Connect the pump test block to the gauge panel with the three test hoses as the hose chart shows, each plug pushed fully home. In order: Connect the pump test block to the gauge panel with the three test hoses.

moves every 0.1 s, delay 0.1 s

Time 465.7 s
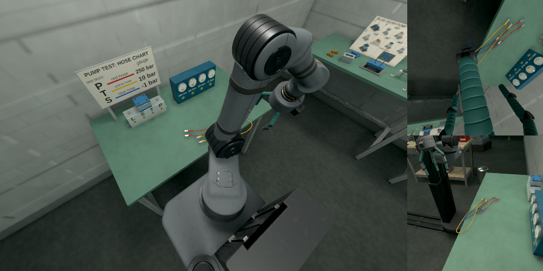C555 R575638374500594534402506481128e529538328

hold
B505500500
B518500500
B532500500
B537500500
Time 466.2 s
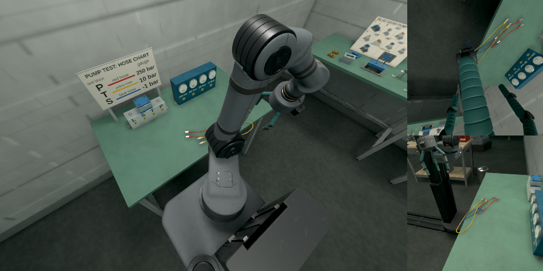C555 R575638375499594534402506481128e529538328

B528499500
hold
hold
hold
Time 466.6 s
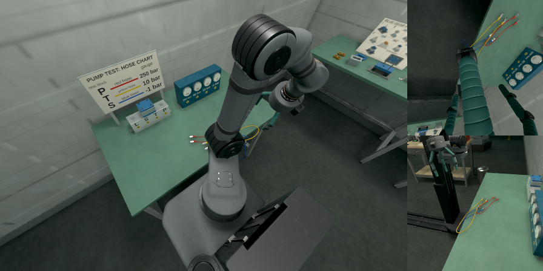C555 R575638374500594533402506481128e529538327

hold
hold
hold
hold
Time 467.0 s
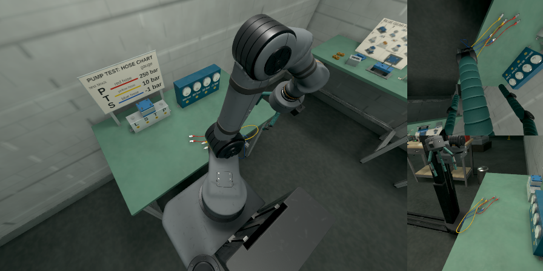C555 R575638374500594533402506481128e529538327

hold
hold
hold
R500501500
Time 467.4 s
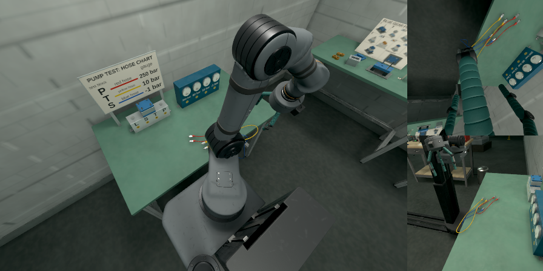C555 R575638374500594534402506481128e529538328

R501505499e500505500
R500511500e500512500
R500516501e499517500
R500520500e500519500
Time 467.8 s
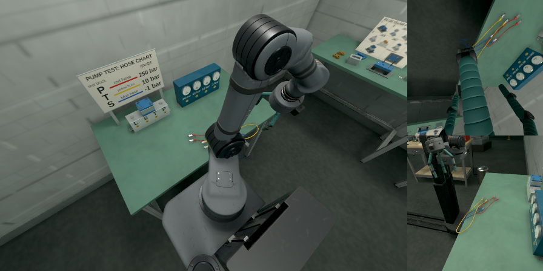C555 R575638374499594534402506481128e529538328

R500525500e502521501
R500526500e502521501
R500523500e501521500
R500519500e499520500
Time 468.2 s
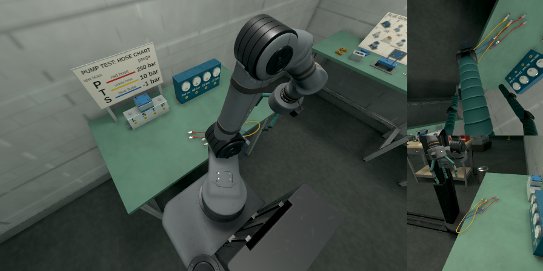C555 R575640374499594534402506481128e529537329

R500520500e499520500
R500519500e499520499
R500520500e499520499
R500521500e500520500
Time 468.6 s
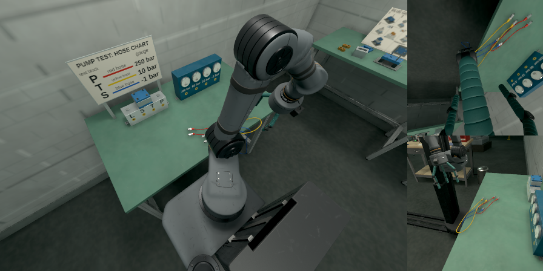C555 R575639374500594534402506481128e529537329

R500521500e500520500
R500520500e499521500
R500520500e499521500
R500521500e500521500
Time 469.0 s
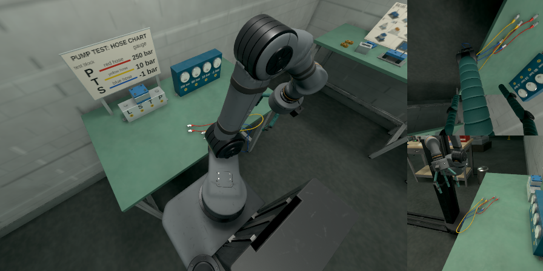C555 R575639374500594534402506481128e529537329

R500520500e500520500
R500519500e499520500
R500520500e499520500
R500520500e500520499
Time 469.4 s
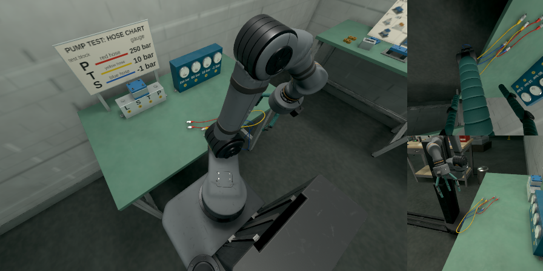C555 R575639374499594534402506481128e529537329

R500517500e498520498
R500512500e496517498
Re498509499
R500501500
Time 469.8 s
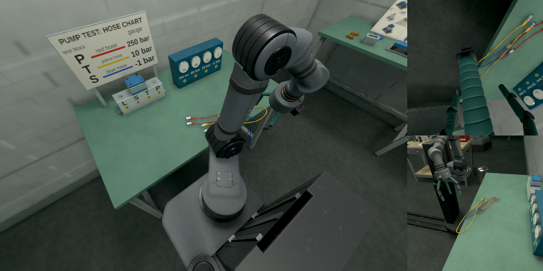C555 R575638374500594534402506481128e529538328

hold
hold
hold
R494502502500494497460
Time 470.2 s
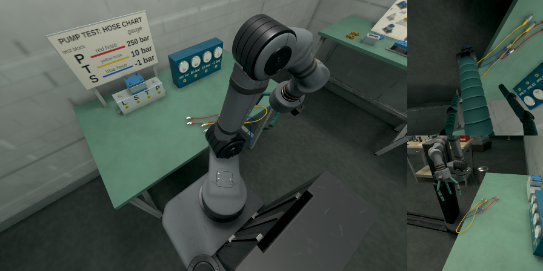C555 R575638374500594534402506481128e529538328

R489503503499488494460
R484503505499485492460
R481503506499483492460
R480504506499483492460
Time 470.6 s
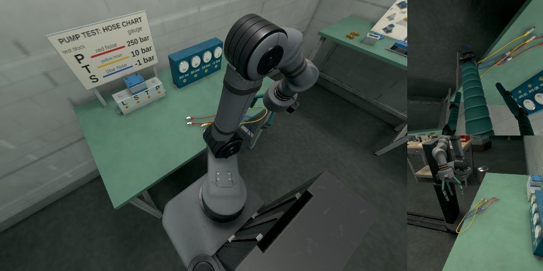C555 R570639376502594533408515463110e525538328

R479504507499483493460
R478505507499483494460
R477505507499482494460
R476505508499482495460
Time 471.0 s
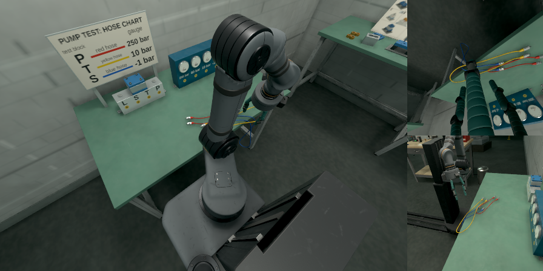C555 R560641379504595532423523440073e518537327

R476505507499482495468
R476505508499482496500
R475506508499482496500e491501504
R475506508499482497500
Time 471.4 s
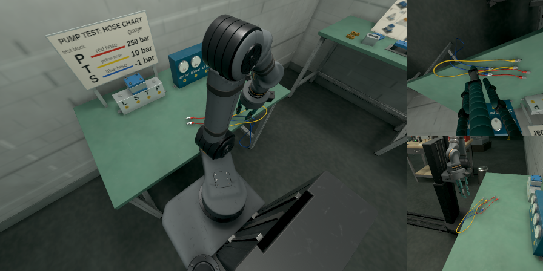C555 R549643383502595531445527421038e514537327

R474506508499481497500
R475506508500481497500
R475506508500482498500
R474506508500482499500
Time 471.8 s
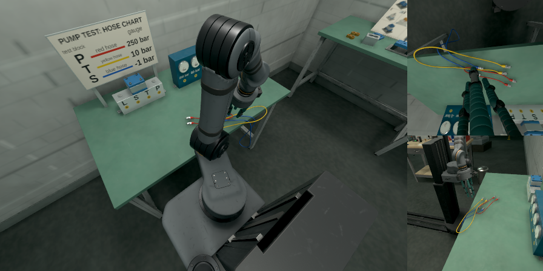C555 R538646386497595530471528408037e511538328

R474506508501481500500
R475506508502481500500
R476506508502481500500
R475507507502481501500
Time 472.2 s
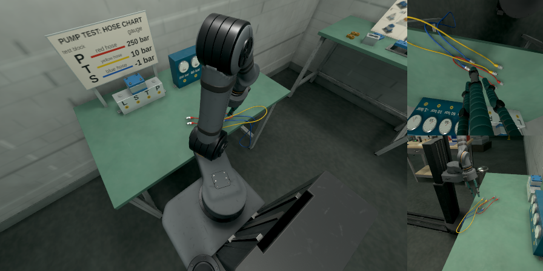C555 R527649390490595529499529404037e511538331

R475507507502481501500
R477507508503482502500
R477506508503482503500
R477507507504481503500
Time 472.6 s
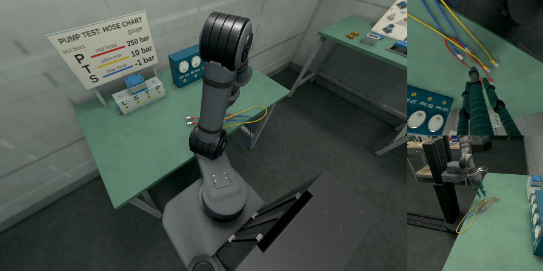C555 R516652393480594528526532409037e512539336

R477507507504482503500
R478507507504482503500
R478507507505482504500
R480507506506483505500
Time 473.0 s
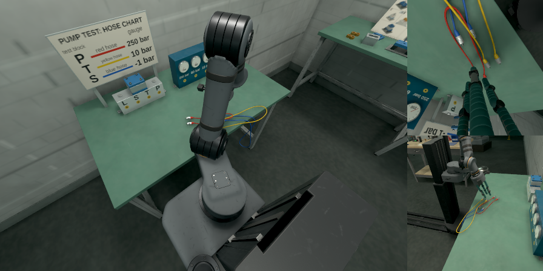C555 R506655396469592525549538422037e514541343

R481507506506483505500
R482507506507483505500
R482508506507483505500
R483508505508483506500
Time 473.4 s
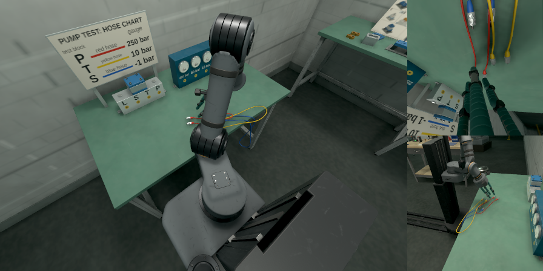C555 R498659399456587523564549441037e517544351

R485508505508484506500
R488509504508485506500
R489510503509484507500
R491509503509486507500
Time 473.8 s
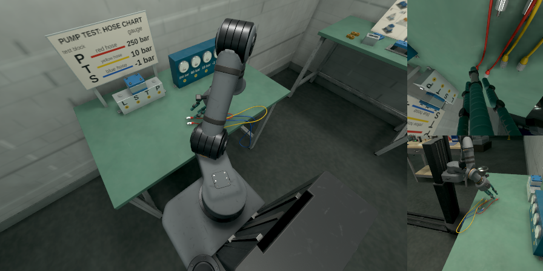C555 R491663401443579520571560464037e522550360

R494507502508488506500
R497504500505493503500
hold
hold
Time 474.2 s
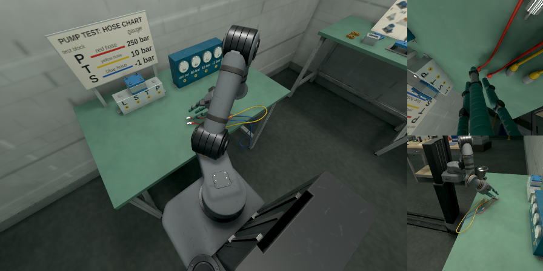C555 R489665401435573518571568481037e527556367

hold
hold
R495507501
R491514501499499501500
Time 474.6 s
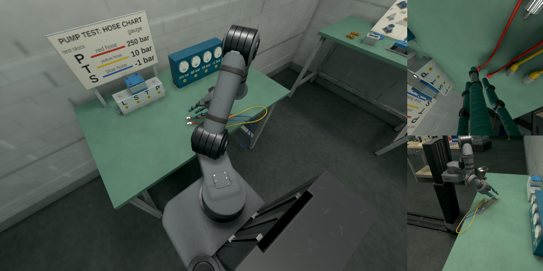C555 R488666401435573519571568481037e527556367

R490515502
R491512503
R493510502
R496507501500500499463
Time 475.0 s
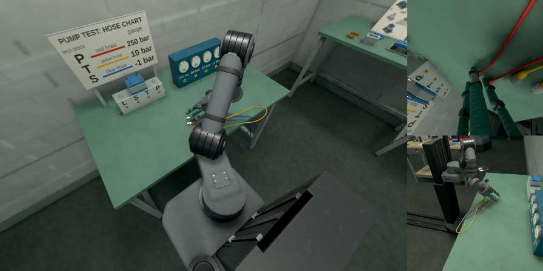C555 R484672402434573517570569481037e525561372

R499505500
R499505500500500500500
R498505500
R498504501
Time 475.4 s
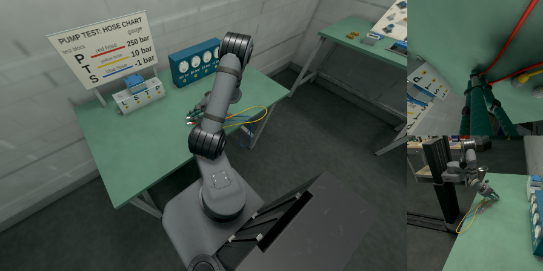C555 R484673403434573517570568481019e525563373

R499503500
R499502500
R499498500
R499492500
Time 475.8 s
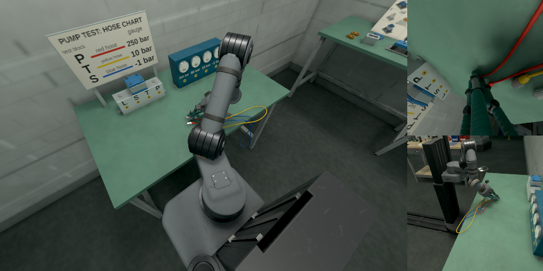C555 R484674402434573517570568481016e525563373

R499483500
R500479499
R500486499
R500495500
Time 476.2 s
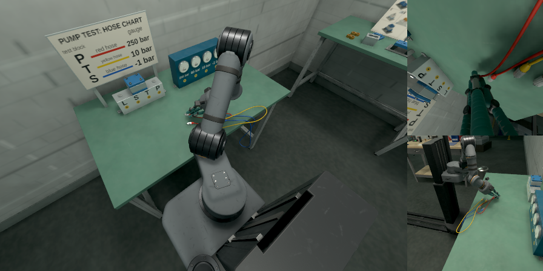C555 R483667402434573517571568481015e523558369

hold
hold
hold
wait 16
R501493503499505497500
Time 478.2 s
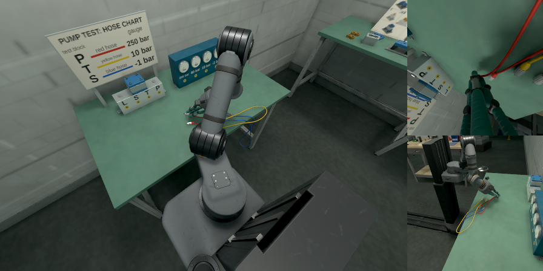C555 R483666402434573517570568481015e523557369

R501486508499510493500
R500484515499512491500
R501487523498513491500
R502490532498515492500
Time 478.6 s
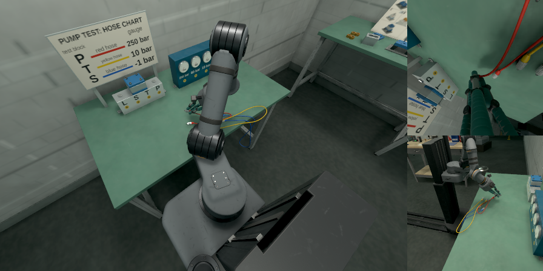C555 R484662406443579524573562471015e517551362

R501492538500516493500
R500494543502516494500
R499497547502516496500
R499500550503516498500
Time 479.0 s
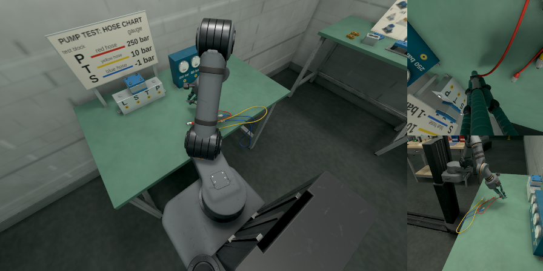C555 R485658422459585534571553453015e508550361

R498503551504516500500
R496504551505515503500
R495506549505514505500
R494508544505513506500
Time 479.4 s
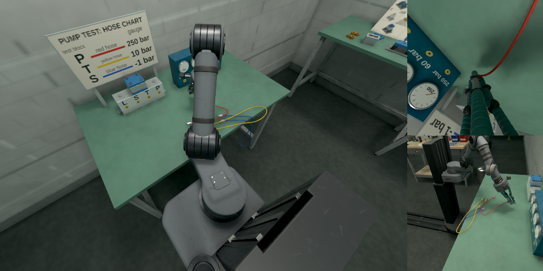C555 R484659444468583546558555440015e504556369

R492508539506511508500
R491508530506509508500
R492508522504507507500
R496505512503504505500
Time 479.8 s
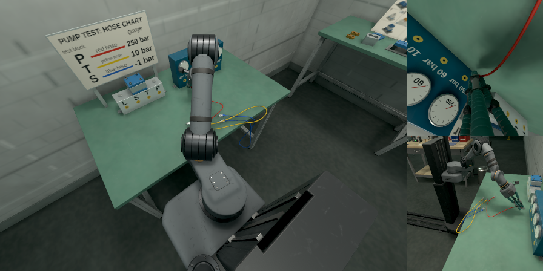C555 R480663461468576556542565436015e501566376

hold
hold
hold
hold
